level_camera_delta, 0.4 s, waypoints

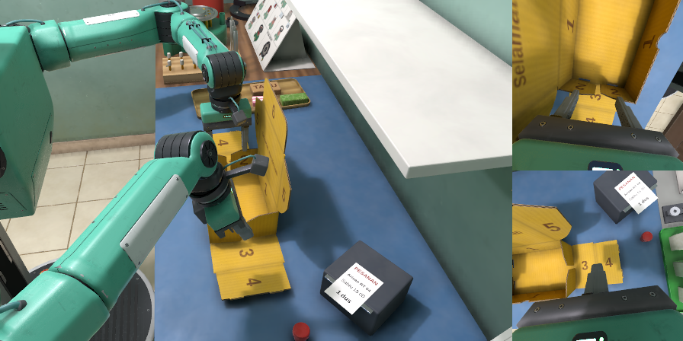R -16 576 505, 41 91 10, 22 1 -97, 0. L -65 623 816, 1 100 1, -98 1 -21, 70. Base. Camera 706, 0 65 76, 100 -1 0

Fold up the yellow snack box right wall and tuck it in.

R522527451504497533501 L500505500500500501499 B500500500
